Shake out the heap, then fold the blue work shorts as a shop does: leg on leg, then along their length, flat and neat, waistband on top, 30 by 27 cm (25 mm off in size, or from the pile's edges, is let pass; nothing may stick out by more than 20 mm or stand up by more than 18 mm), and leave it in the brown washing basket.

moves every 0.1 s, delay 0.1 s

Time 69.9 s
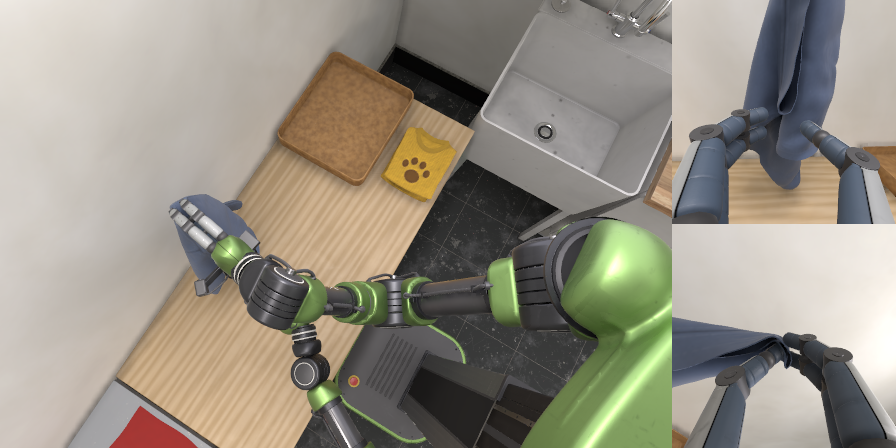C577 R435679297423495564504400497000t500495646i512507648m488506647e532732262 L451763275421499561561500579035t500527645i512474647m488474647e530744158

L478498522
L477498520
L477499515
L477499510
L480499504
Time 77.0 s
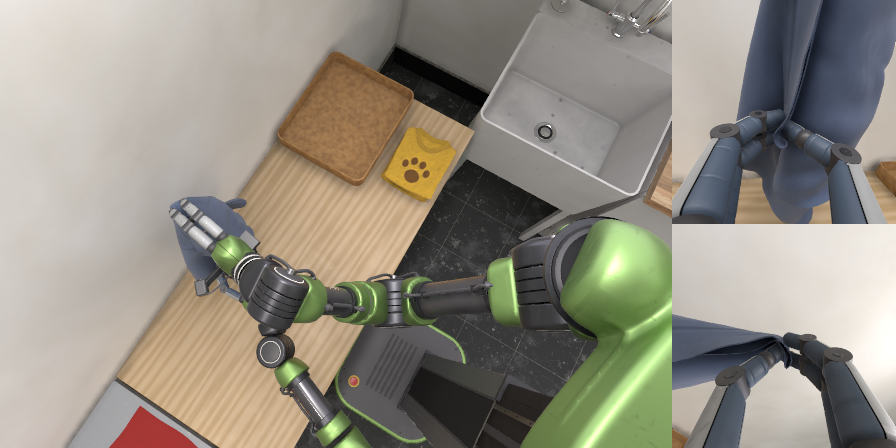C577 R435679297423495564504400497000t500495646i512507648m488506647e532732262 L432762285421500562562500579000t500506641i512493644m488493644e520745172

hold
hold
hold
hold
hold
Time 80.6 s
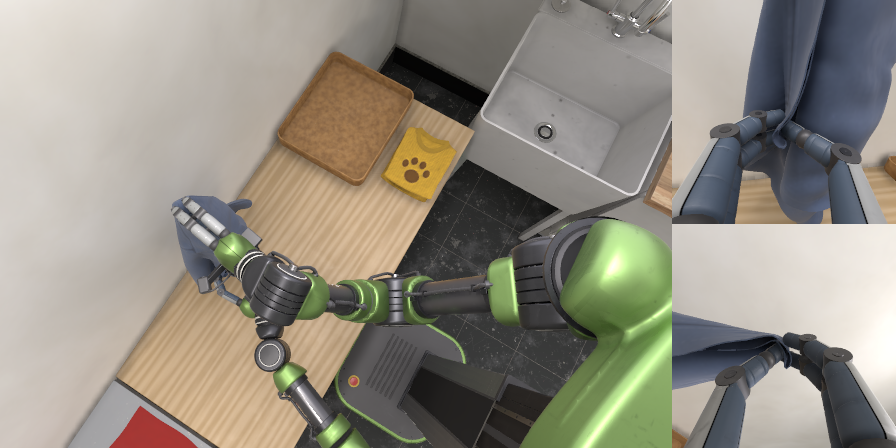C577 R436680298422496563503400497000t500495646i512507648m488506647e533733264 L430761281421501562561511578000t500506641i512493644m488493644e522745170

R511504511499497499500 L487483474483499512500
R510504511499497499500 L486481473482499512500
R510504511499497499500 L485479471482499512500
R510504511499497499500 L483477470482499512500
R510504511499497499500 L482474468482499512500
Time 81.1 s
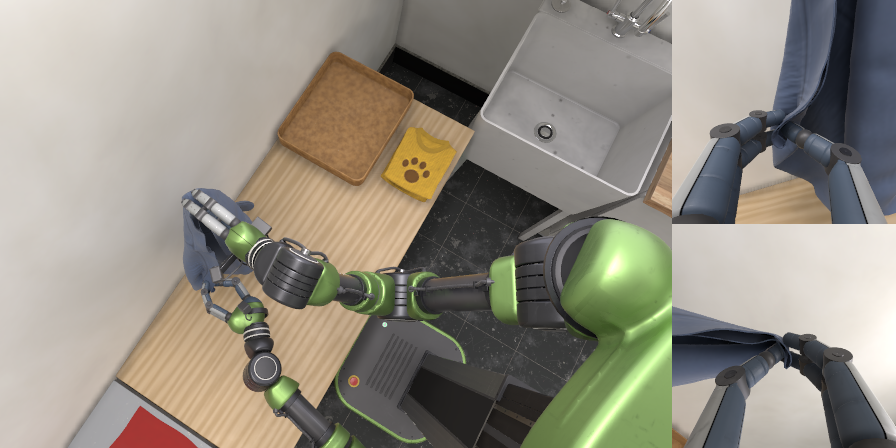C577 R440682303420498560501400499000t500495646i512507648m488506647e536735267 L425754271421503561558538572000t500506641i512493644m488494644e525745167

R511504511499497499500 L482471467482499512500
R511504511499497498500 L482467467482499511500
R511504510499497498500 L483465468482500511500
R510504511499497498500 L484462471482500511500
R510504510499497499500 L486460475482500512500
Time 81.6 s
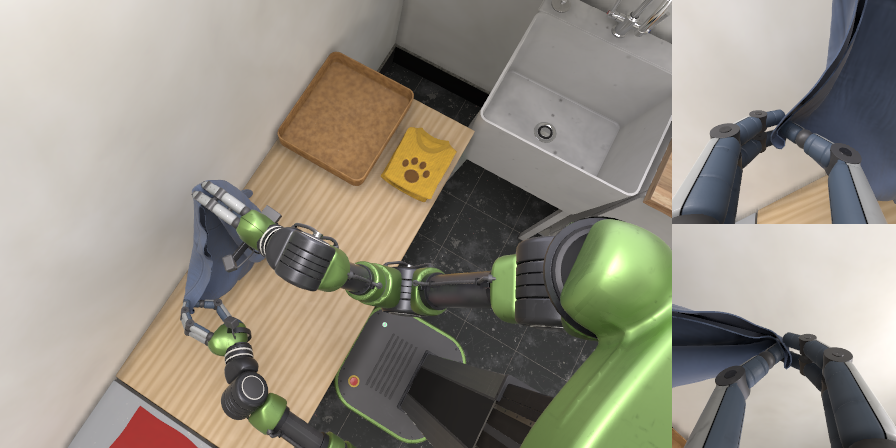C577 R443684307417501556499400500000t500495646i512507648m488506647e539736269 L418743259420506560550563560000t500505641i512493644m488494644e524745168

R510504511500497499500 L488457478483499512500
R510504511499497499500 L489454480483499512500
R511504511499497499500 L490451482483499512500
R511504511499497499500 L491449484482500512500
R511504511499497499500 L494449488482500512500
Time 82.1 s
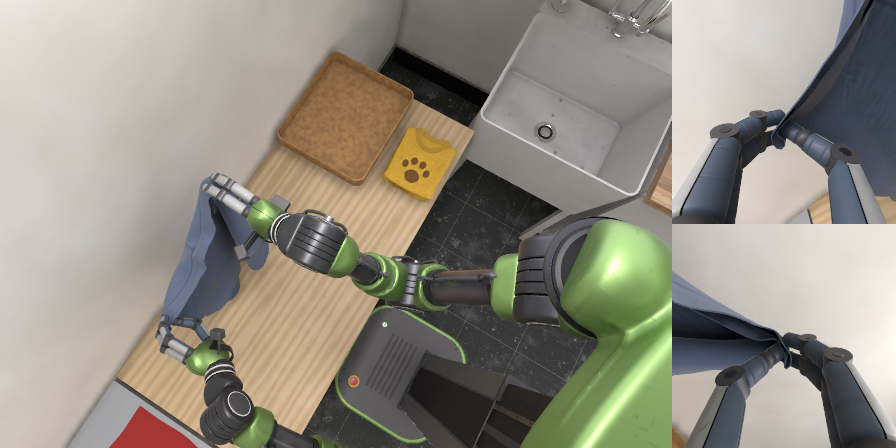C577 R446686311415503553497400502000t500495646i512507648m488506647e542737272 L413726250419507558538582543000t500505641i512493644m488494644e518744172

R510504511499497498500 L496450491482499512500
R510504511 L498452495483499512500
R510504511499497498500 L500454498483499512500
R511504511499497499500 L501456500483500512500
R511504511499497499500 L503457501482500512500
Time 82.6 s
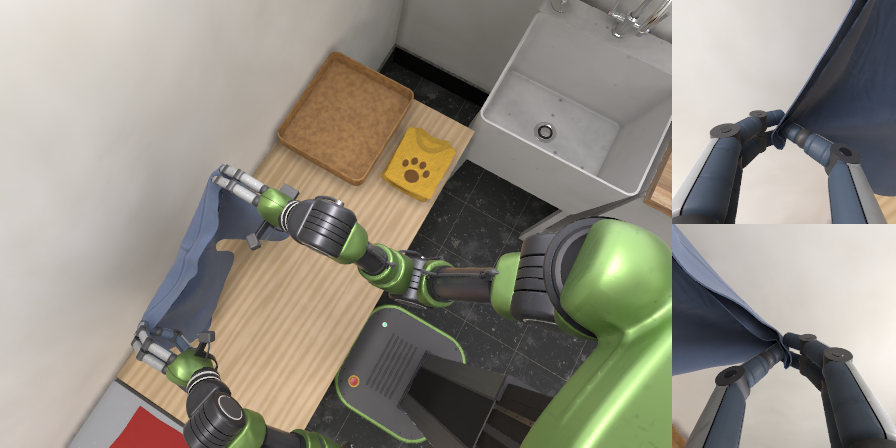C577 R450688316413506549495400503000t500495646i512507648m488506647e545738275 L411707248418509556524595521000t500505641i512493644m488494644e507743179

R510504510499497499500 L503460501483500511500
R509504510 L504463502484500510500
R508503508500498499500 L503470502487499509500
R507502506500498499500 L503476503490500507500
L503485502
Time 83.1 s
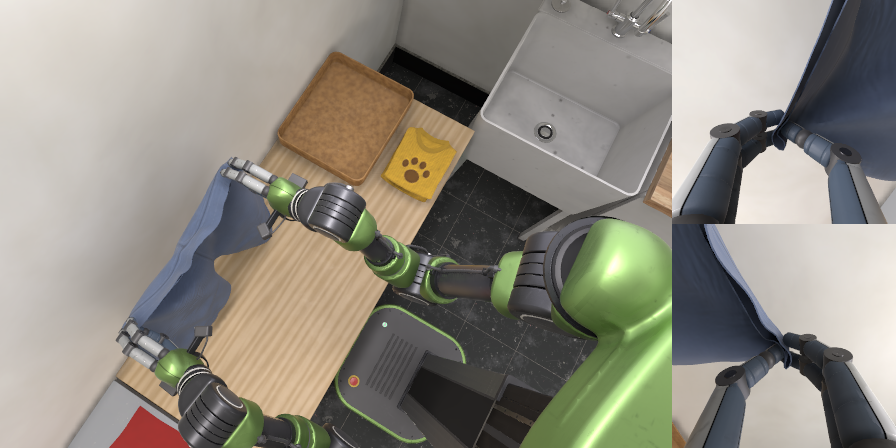C577 R453690320412508546493400504000t500495646i512507648m488506647e547739276 L412693248417509554511599500000t500505641i512493644m488494644e498739188

L502491501497500502500
R502499500
hold
hold
hold
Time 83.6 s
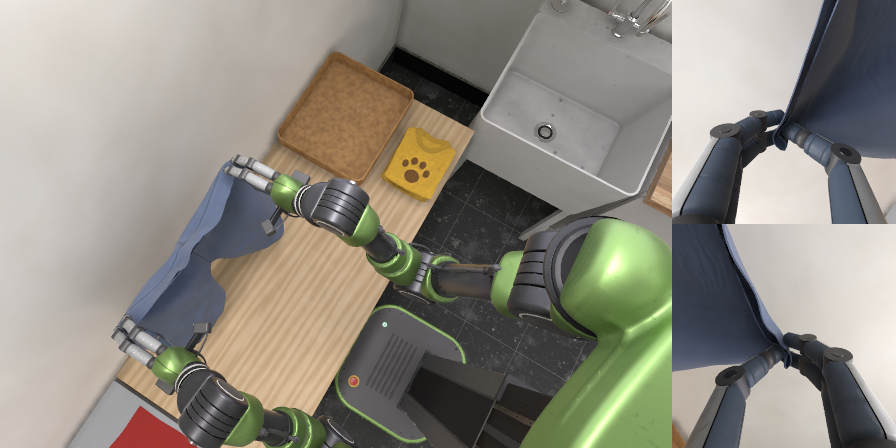C577 R453690321411508545492400504000t500495646i512507648m488506647e547739277 L412690249416509554508600496000t500505641i512493644m488494644e496738189

hold
hold
hold
hold
hold
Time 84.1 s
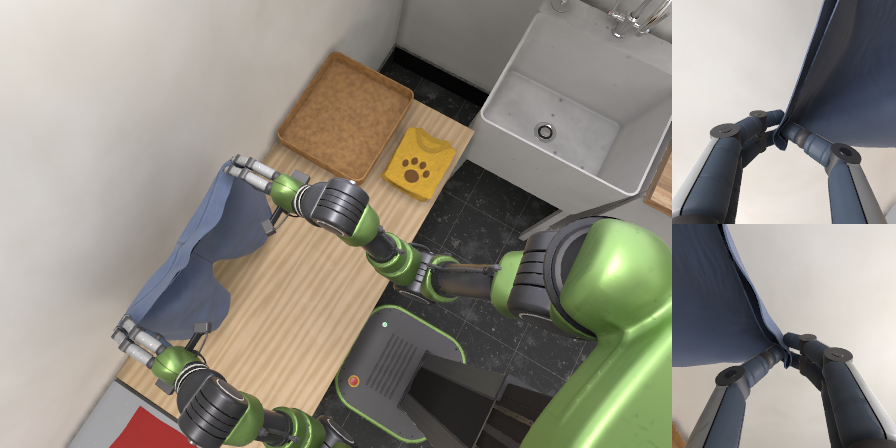C577 R453690321411508545492400504000t500495646i512507648m488506647e547739277 L412690249416509554508600496000t500505641i512493644m488494644e496738189

hold
hold
hold
hold
hold
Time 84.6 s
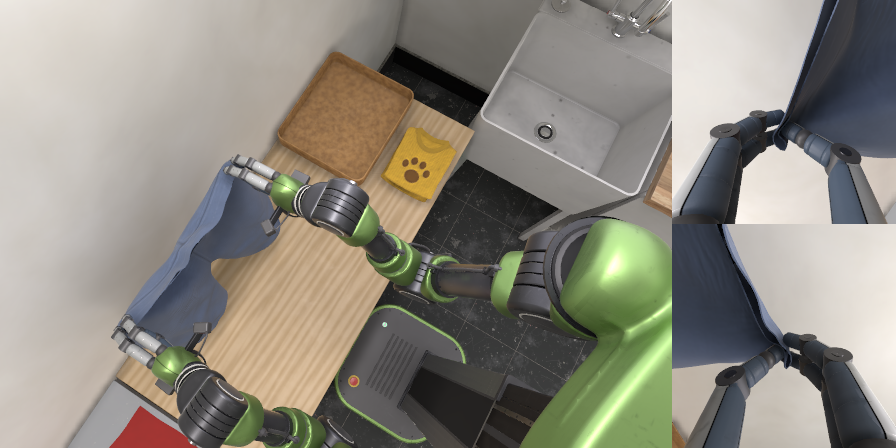C577 R453690321411508545492400504000t500495646i512507648m488506647e547739277 L412690249416509554508600496000t500505641i512493644m488494644e496738189

hold
hold
hold
hold
hold
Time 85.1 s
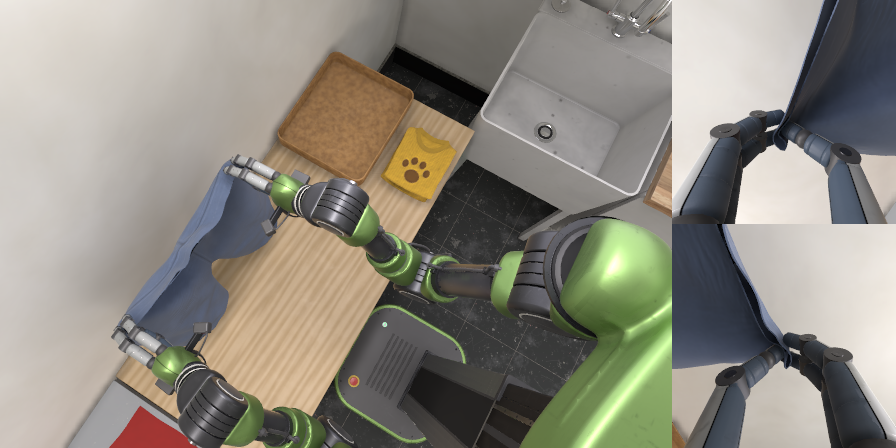C577 R453690321411508545492400504000t500495646i512507648m488506647e547739277 L412690249416509554508600496000t500505641i512493644m488494644e496738189

hold
hold
hold
hold
hold
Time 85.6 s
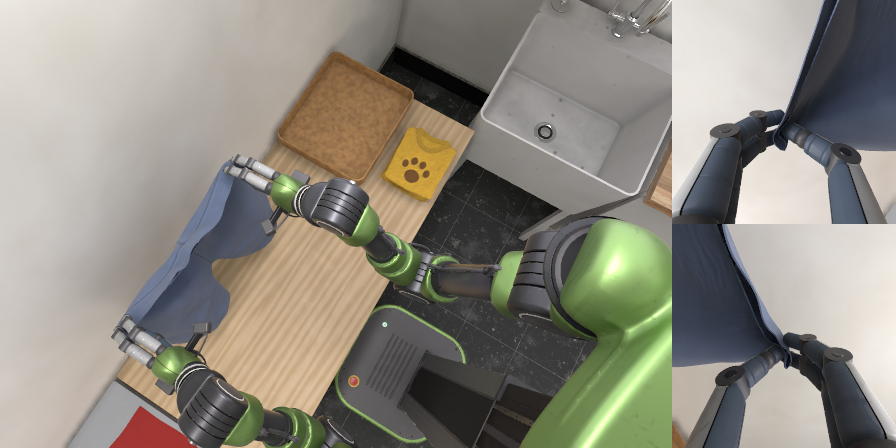C577 R453690321411508545492400504000t500495646i512507648m488506647e547739277 L412690249416509554508600496000t500505641i512493644m488494644e496738189

hold
hold
hold
hold
hold
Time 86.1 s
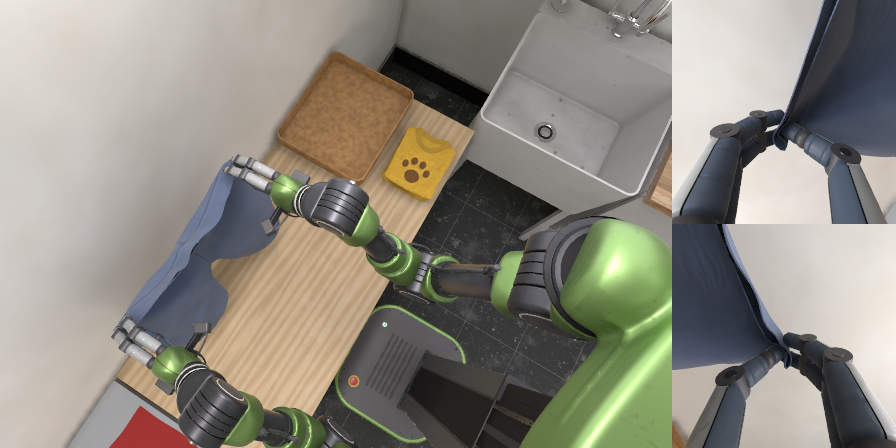C577 R453690321411508545492400504000t500495646i512507648m488506647e547739277 L412690249416509554508600496000t500505641i512493644m488494644e496738189

hold
hold
hold
hold
hold
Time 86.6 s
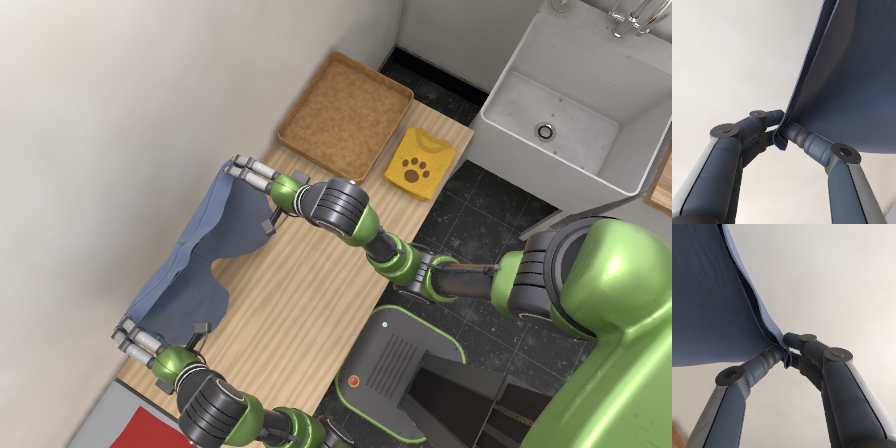C577 R453690321411508545492400504000t500495646i512507648m488506647e547739277 L412690249416509554508600496000t500505641i512493644m488494644e496738189

hold
hold
hold
hold
hold
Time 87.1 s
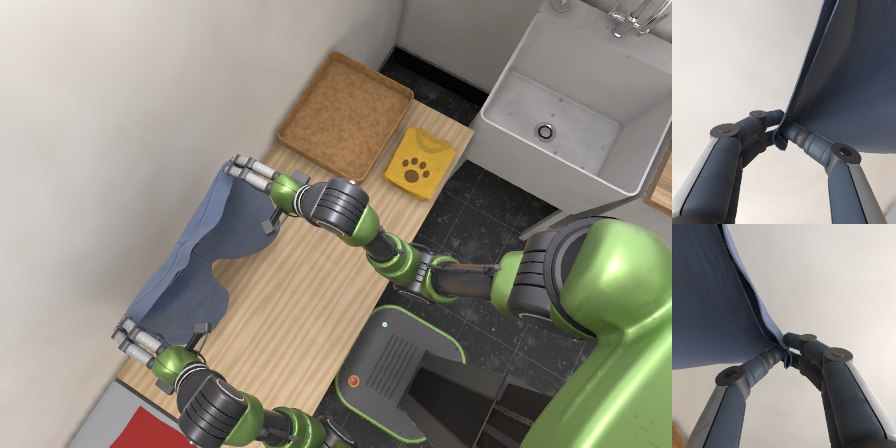C577 R453690321411508545492400504000t500495646i512507648m488506647e547739277 L412690249416509554508600496000t500505641i512493644m488494644e496738189

hold
hold
hold
hold
hold
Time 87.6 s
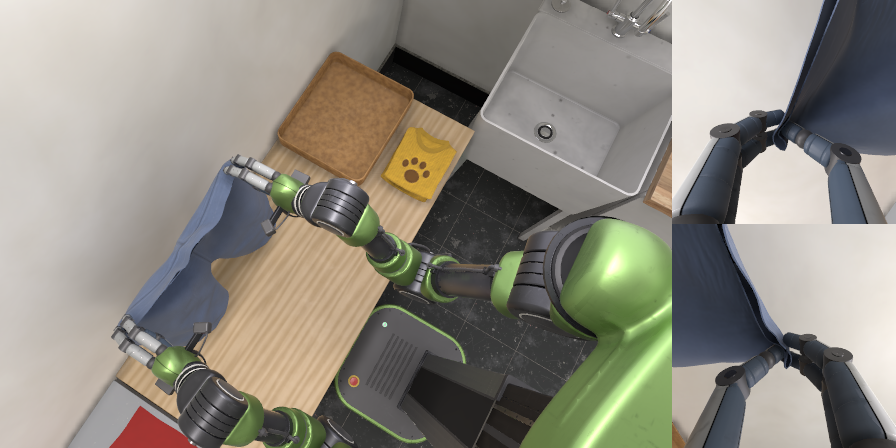C577 R453690321411508545492400504000t500495646i512507648m488506647e547739277 L412690249416509554508600496000t500505641i512493644m488494644e496738189

hold
hold
hold
hold
hold
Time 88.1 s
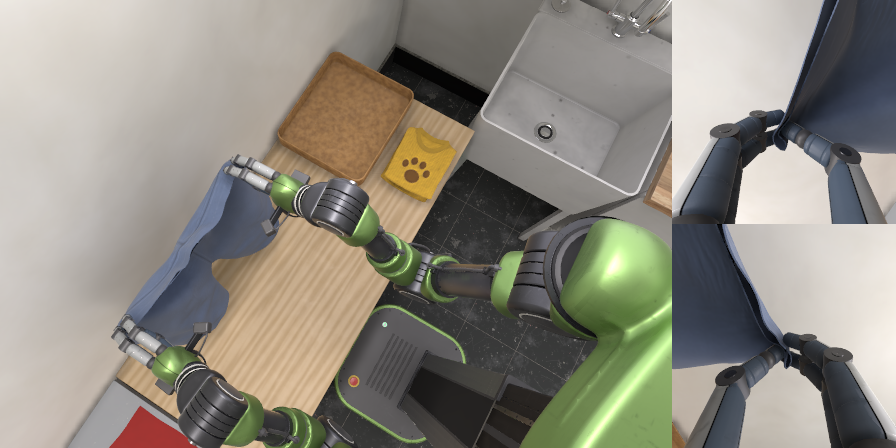C577 R453690321411508545492400504000t500495646i512507648m488506647e547739277 L412690249416509554508600496000t500505641i512493644m488494644e496738189

R501480499 L502480499500500501500
R501463499 L502464499
R501462499 L502462499
R502482499 L502482499
R508530495 L508529495
R517574490 L516574490
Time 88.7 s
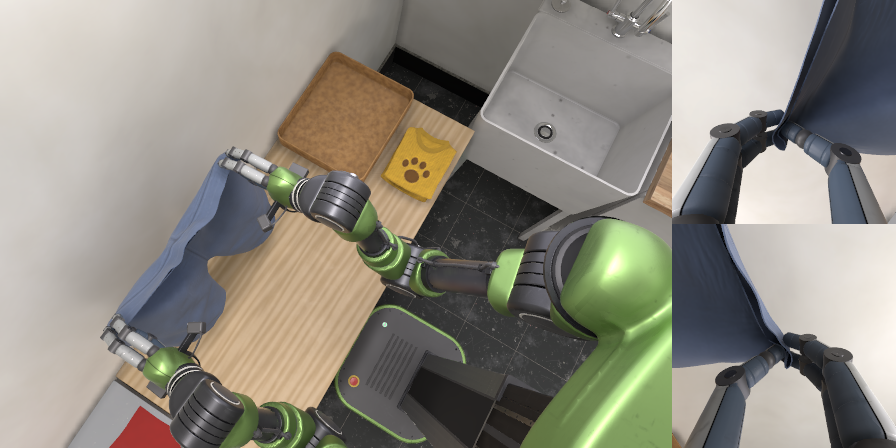C577 R453682321411508545492400504000t500495646i512507648m488506647e541736279 L412682249416509554508600496000t500505641i512493644m488494644e491735193

R522593487 L522593486
R521571488 L520571487
R510523494 L510523494
R494464504 L493463504
R480417512 L480417512
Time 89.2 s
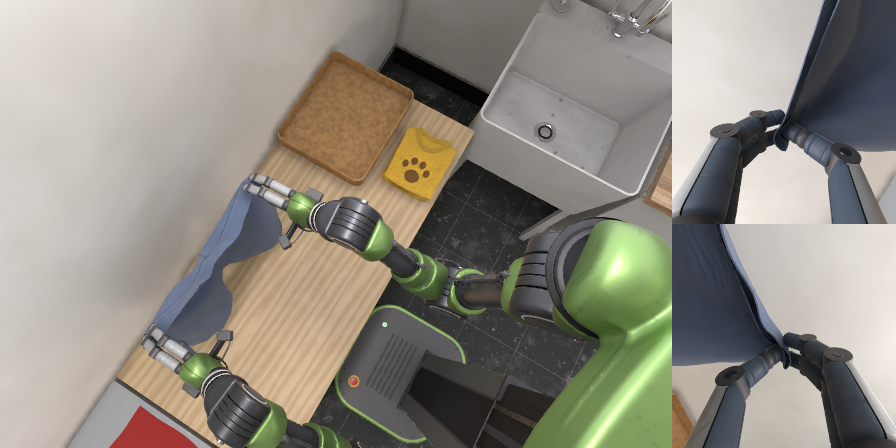C577 R460705317411508545493400503000t500495646i512507648m488506647e562743271 L418705245416508554507600496000t500505641i512493644m488494644e509743179

R479411514 L479411513
R486437509 L486437508
R501493500 L501493499
R516549490 L516549490
R526588484 L526588484
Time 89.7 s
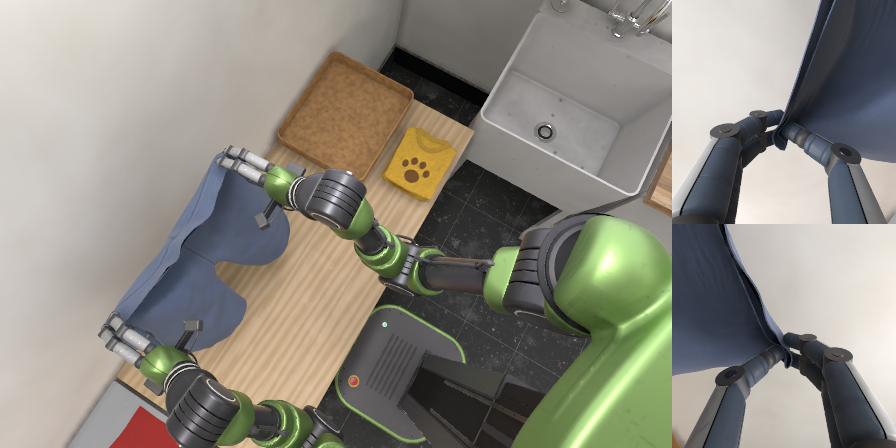C577 R452684321411509545492400504000t500495646i512507648m488506647e544737278 L411684250416509554508600495000t500505641i512493644m488494644e494737191

R524581485 L523581486
R514548492 L513549492
R495493503 L494493503
R479449513 L479449513
R477441514 L477441514
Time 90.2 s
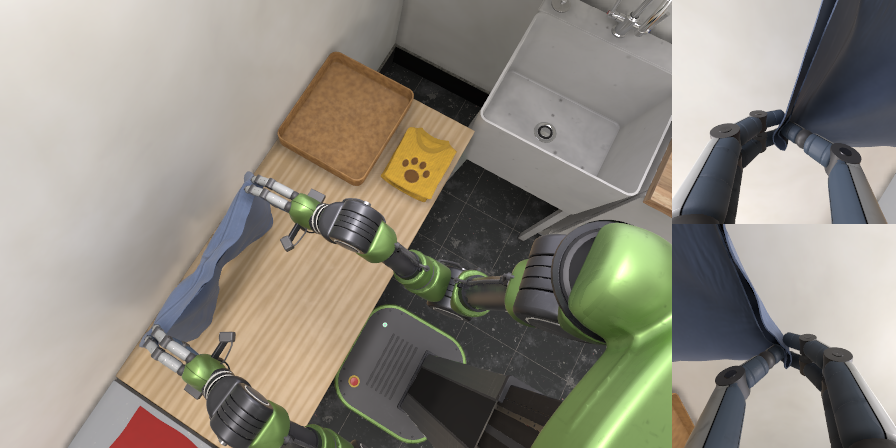C577 R459703317411508545493400503000t500495646i512507648m488506647e559742272 L417703246416508554507600496000t500505641i512493644m488494644e506742182

R485458510 L485458509
hold
hold
hold
hold
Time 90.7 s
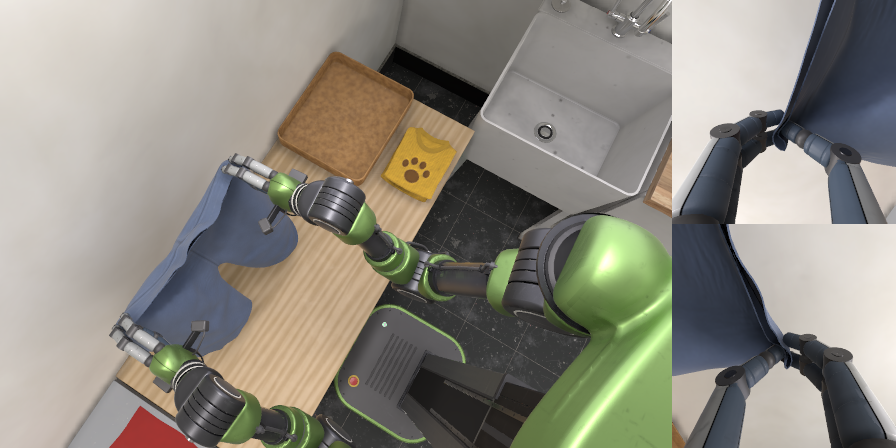C577 R453690321411509545492400504000t500495646i512507648m488506647e547739277 L411691249416509554508600496000t500505641i512493644m488494644e497738189

hold
hold
R497501501 L498501501
R498500500 L499500501
R499500499 L499500500
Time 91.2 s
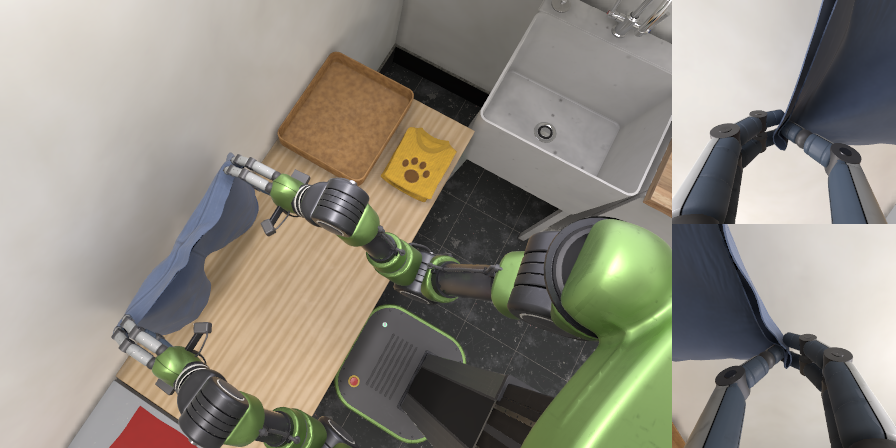C577 R453691321411509545492400504000t500495646i512507648m488506647e547739277 L411691249416509554508600496000t500505641i512493644m488494644e496738189

R500500499
hold
R500500500
hold
hold
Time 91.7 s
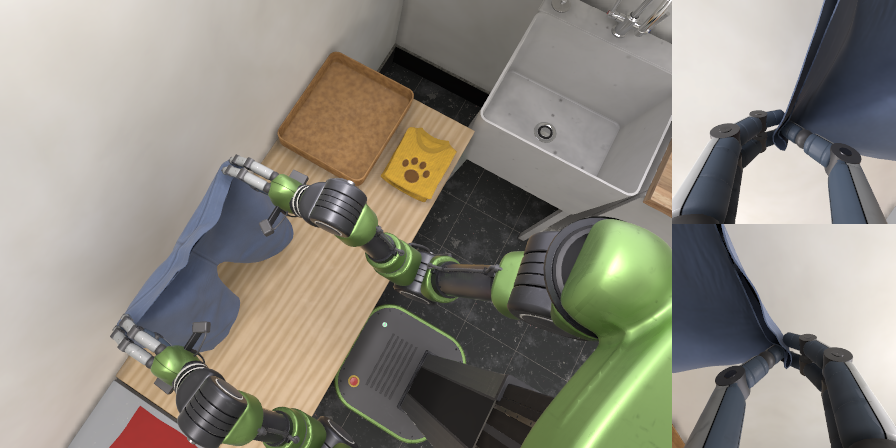C577 R452691321411508545493400504000t500495646i512507648m488506647e547738277 L411691249416509554508600496000t500505641i512493644m488494644e496738189

hold
hold
R499498505500500500500 L498499505
R495498512 L494499512499500500500
R488498523499500499500 L488498522
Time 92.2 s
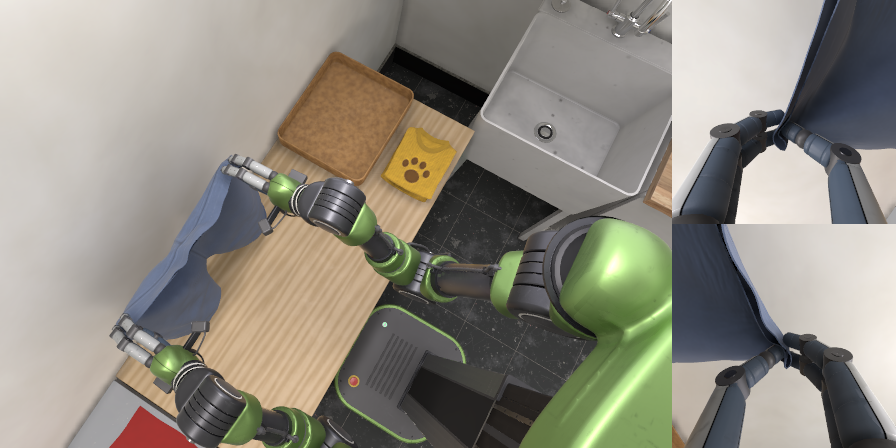C577 R452691322411508545492400504000t500495646i512507648m488506647e546738278 L410691250416509554508600496000t500505641i512493644m488494644e496738190

R483499531 L483499530499500499500
R479499539499500498500 L479499537499500499500
R478499542499500498500 L477498541499500498500
R477497544499500498500 L477497543
R478497543 L477497542499501498500
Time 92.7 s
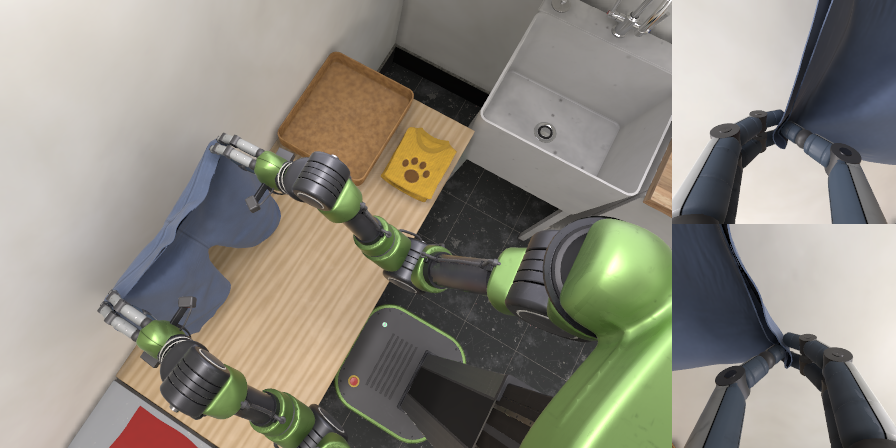C577 R444691335411511545490401505000t500495646i512507648m488506647e539733286 L402691263416511554509599494000t500505641i512493644m488494644e489733199

R478497542499500498500 L478497540
R480498539 L479497537499501499500
R483498533 L482498532499500499500
R487498525499500499500 L486498525
R492498515 L492499515
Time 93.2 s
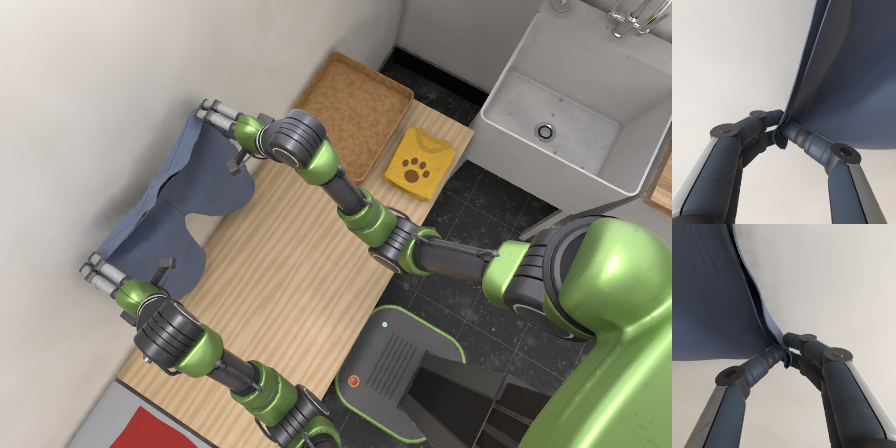C577 R435690350411513545488401506000t500495646i512507648m488506647e532727294 L393690278417513554511599493000t500505641i512493644m488494644e482726208

hold
hold
R501498499 L501498498
hold
hold
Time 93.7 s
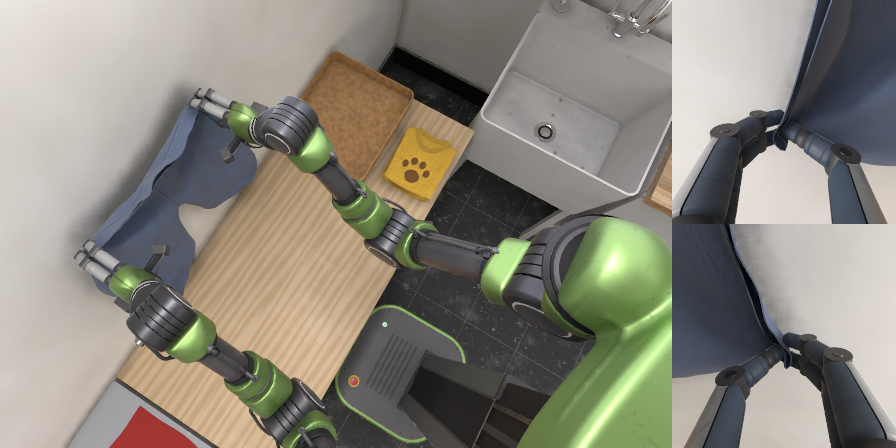C577 R433690353412514545487401507000t500495646i512507648m488506647e531726296 L392690281417514554511599493000t500505641i512493644m488494644e481725209

hold
hold
R502498498 L502498498
R504497496 L504498497
R505497496 L505497496
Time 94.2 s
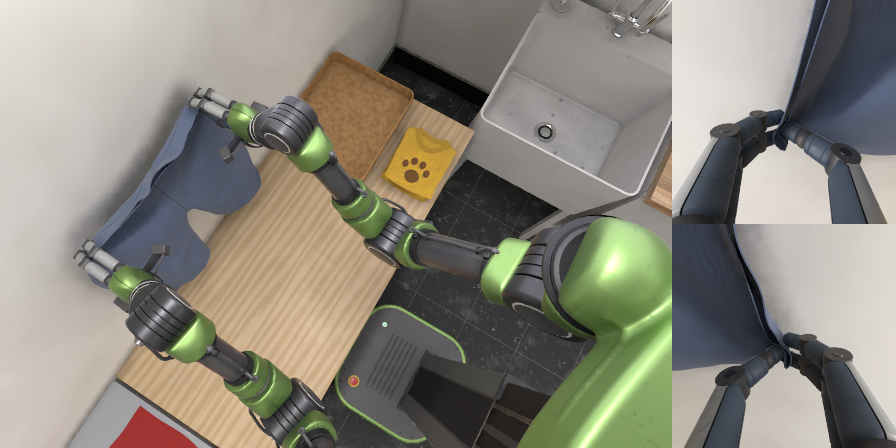C577 R433690354412514545487401507000t500495646i512507648m488506647e531726296 L392690281417514554512599493000t500505641i512493644m488494644e481725209

R504497496
hold
hold
hold
R501499499
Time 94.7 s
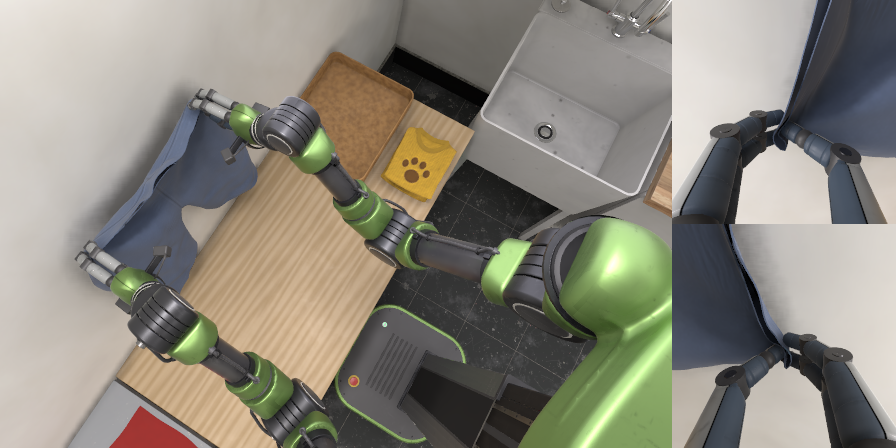C577 R434690353412514545487401507000t500495646i512507648m488506647e532726295 L392690281417514554511599493000t500505641i512493644m488494644e482725209

R501502499e499503500 L501502498e498502501
R501508499e499509500 L501508498e498508501
R502517498e499518500 L501517498e498517501
R501525498e500525499 L501525498e499524500
R501533499e502530498 L501533499e501529499
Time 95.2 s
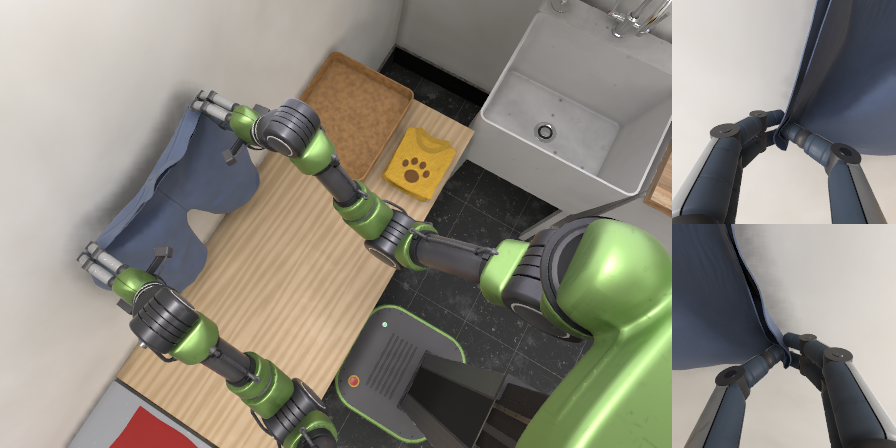C577 R434693353412514545487401507000t500495646i512507648m488506647e532730295 L392693280417514554512599493000t500505641i512493644m488494644e482729208

R501534499e502531498 L501534499e501530499
R501532499e501530499 L501532499e500529499
R502528499e500529500 L502528498e499528500
R501526499e499528500 L502527498e498527501
R501526499e499528500 L502527498e498527501
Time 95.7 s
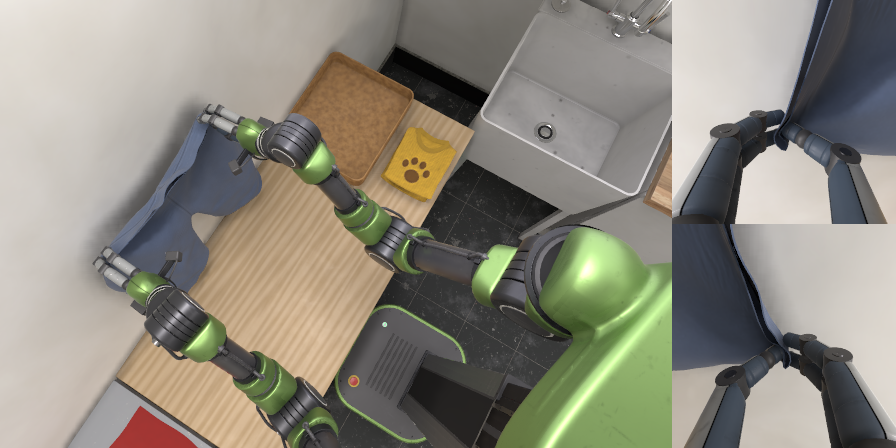C577 R434706353412514545487401507000t500495646i512507648m488506647e533742295 L392706281417514554512599493000t500505641i512493644m488494644e482741208

R501526498e498528500 L501527499e498527501
R501527498e499528500 L501527499e498527501
R501527498e499528500 L501527499e498527501
R501528499e499528500 L501527498e498527501
R501527499e499528501 L501526498e498527501
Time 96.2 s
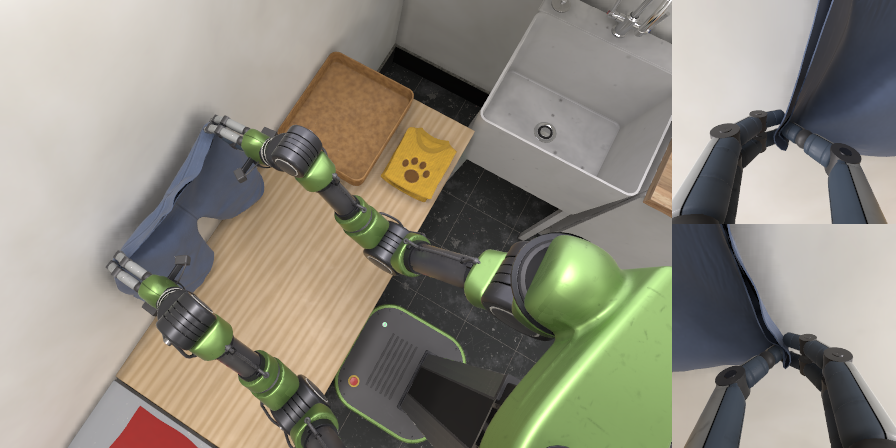C577 R434717353412514545487401507000t500495646i512507648m488506647e532753295 L392717281417514554512599493000t500505641i512493644m488494644e482752208

R501523499e497526502 L501523498e496526503
R501516499e496521502 L501516499e496520503
hold
hold
hold
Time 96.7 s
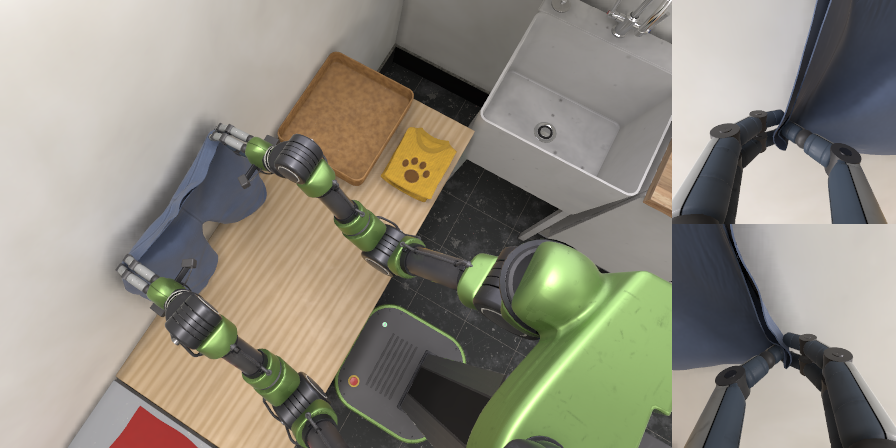C577 R434725353412514545487401507000t500495646i512507648m488506647e532761295 L392725281417514554512599493000t500505641i512493644m488494644e482760209

hold
L501500498
hold
hold
R501499499
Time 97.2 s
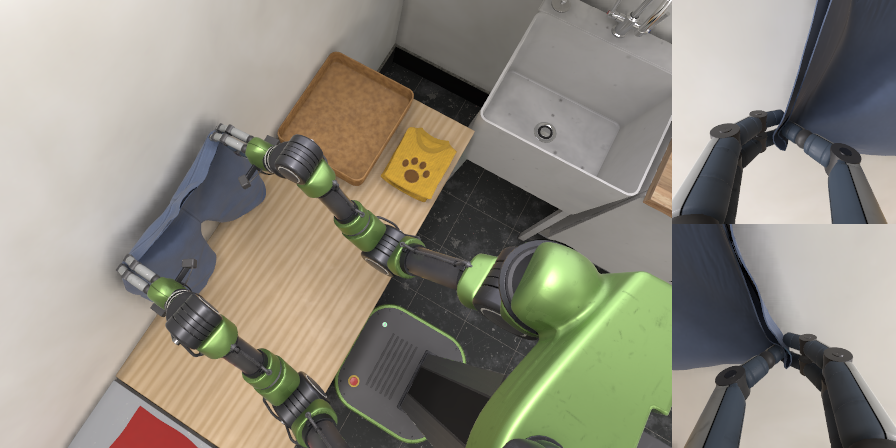C577 R434725353412514545487401507000t500495646i512507648m488506647e532761295 L392725281417514554511599493000t500505641i512493644m488494644e482760209

hold
hold
hold
hold
hold
hold
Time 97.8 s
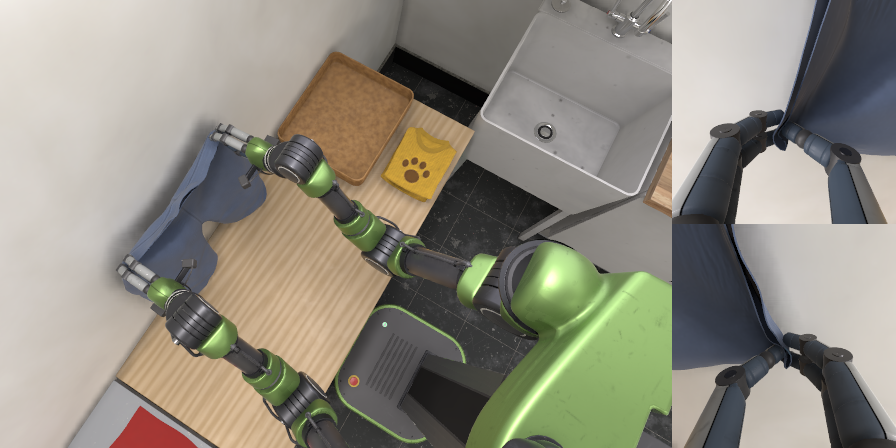C577 R434725353412514545487401507000t500495646i512507648m488506647e532761295 L392725280417514554511599493000t500505641i512493644m488494644e482760209

hold
hold
hold
hold
R503505498 L503505497499500500500
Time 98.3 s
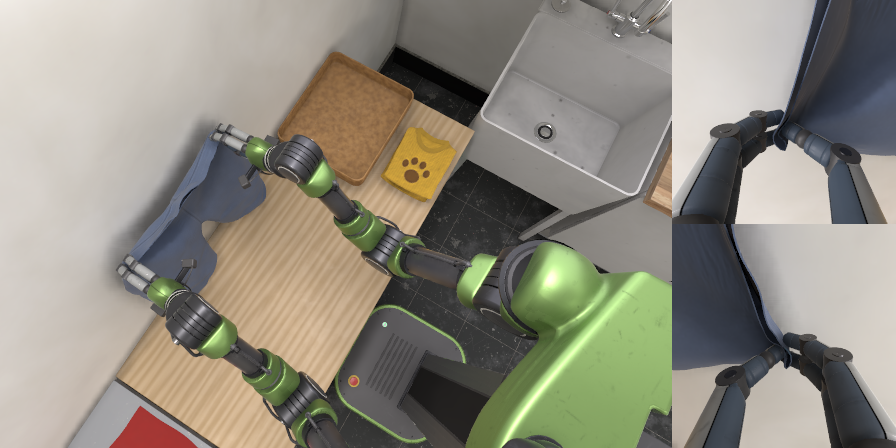C577 R434725353412514545487401507000t500495646i512507648m488506647e532761295 L392725281417514554512599493000t500505641i512493644m488494644e482760209

R505512496500501499500 L505512496499500499500
R509521494500501498500 L509521493498500498500
R512527492499501497500 L512527491498500497500
R518530489499501496500 L517531488497500496500
R522532486498501496500 L522532485497500496500
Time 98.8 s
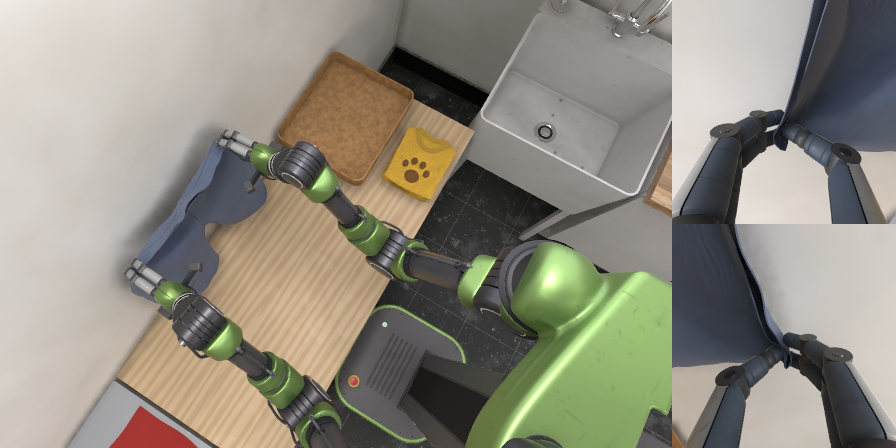C577 R437733351412517545485401508000t500495646i512507648m488506647e536765292 L395733278417517553514598490000t500505641i512493644m488494644e485763205

R527532483498501496500 L527532483497500496500
R530531481498501496500 L530532481498500496500
R532530480498501496500 L532530480498500496500
R532529480497501495500 L532530480497500496500
R531529481497501495500 L532529480497500495500
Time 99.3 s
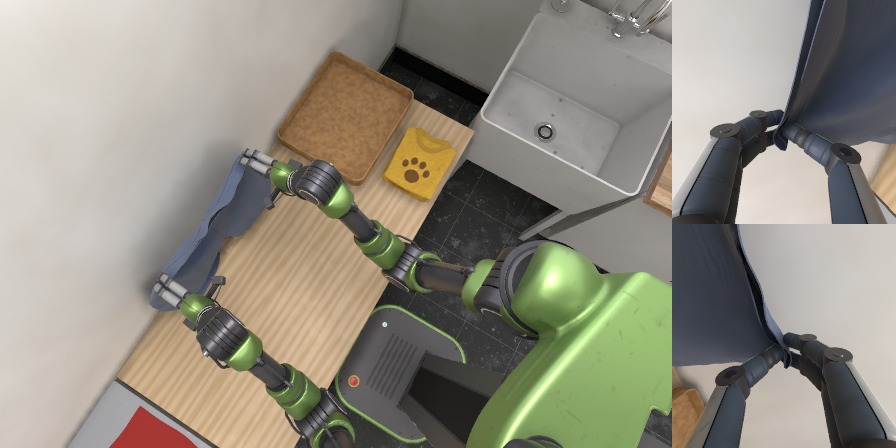C577 R448745345414523546479403511000t500495646i512507648m488506647e547772285 L407745272418524553520597487000t500505641i512493644m488494644e495771197

R531529481497501494500 L531529481496500495500
R531529481497501494500 L531529481496500495500
R532529480497501494500 L531529480496500495500
R532529480497501494500 L532528480496500495500
R532528480497502494500 L532528480497500494500
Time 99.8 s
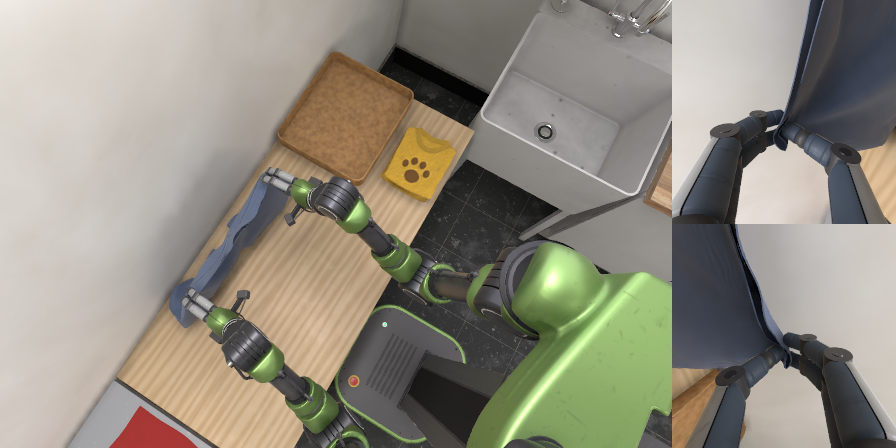C577 R461757338417532546472405515000t500495646i512507648m488506647e558777277 L419757265420532551526595482000t500505641i512493644m488494644e505776189

R532528480497502494500 L532528480497500494500
R531528481496501495500 L532529480496500494500
R531529481496501495500 L531529481496500495500
R531529482496501495500 L531529481496500495500
R531529481497501494500 L531529481496500494500
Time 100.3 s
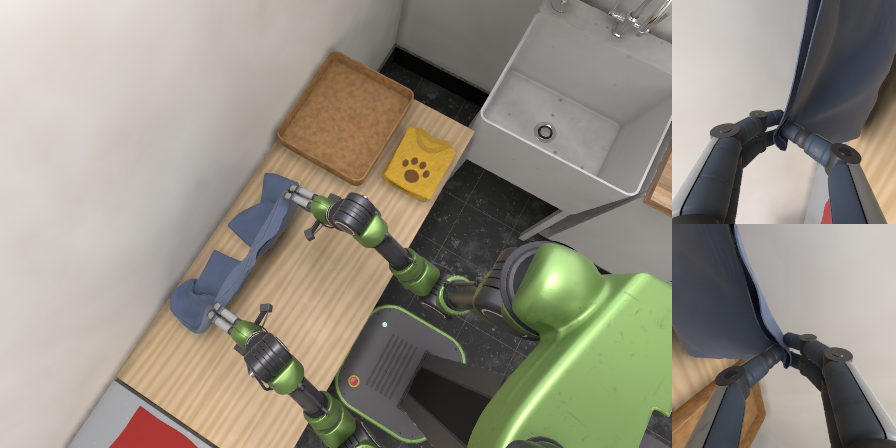C577 R473769330421540546465408520000t500495646i512507648m488506647e571779269 L431769258423540550533592478000t500505641i512493644m488494644e514779179

R531530481497501494500 L531529481496500494500
R530530481497501494500 L531530481496500494500
R530530482496501494500 L530531481496500494500
R530530482496501494500 L530531481496500494500
R530531482496501494500 L530530481497500495500
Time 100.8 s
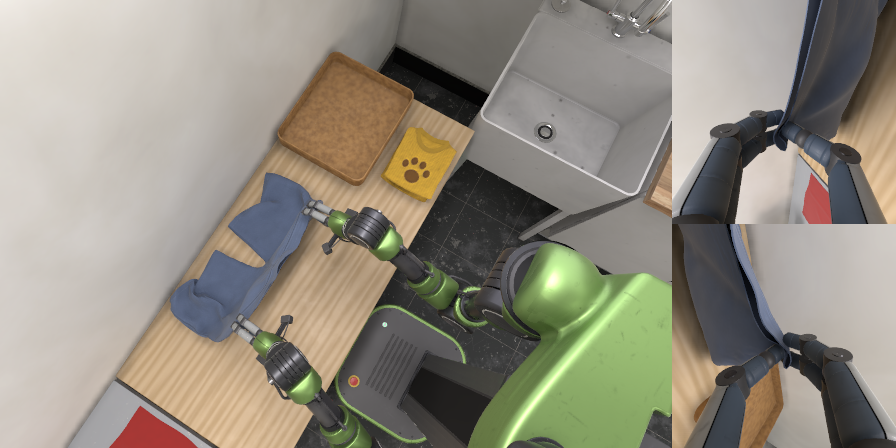C577 R485781324425548545458412525000t500495646i512507648m488506647e583779261 L443781251427549547541587473000t500505641i512493644m488494644e523780169

R530531482497501494500 L530530482497500495500
R530531482497501494500 L530531482497500495500
R530531482497501495500 L529531482496500494500
R530531482496501495500 L530532482496500494500
R530531482496501494500 L530531482496500494500
